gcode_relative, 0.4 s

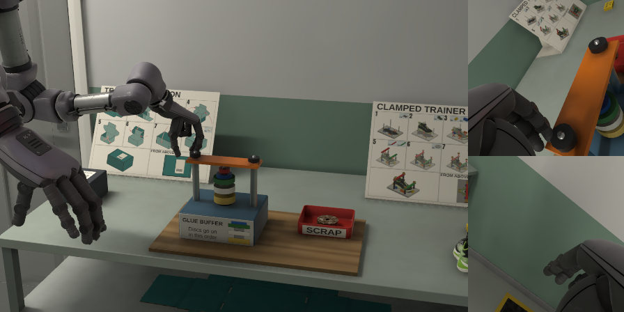R 485 -385 388, 0 0 -100, 100 0 0, 96, tips 15 -12 123, 26 105 124, 5 106 125, -16 106 122, -40 102 103. L 404 409 225, 0 0 -100, -64 -77 0, 35, tips 17 -22 125, 23 -72 126, 5 -71 125, -11 -40 66, -27 -38 59. Base. Camera 917 -1103 763, -23 92 -33, 97 25 0

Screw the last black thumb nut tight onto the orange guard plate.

T2 G91 G1 X43.1 Y4.7 Z-0.4 A0.0 B0.0 C0.0 S32.7
T2 M100 (thumb) -1.3 1.2 0.7
M100 (base) 0.3 -0.3 -0.1
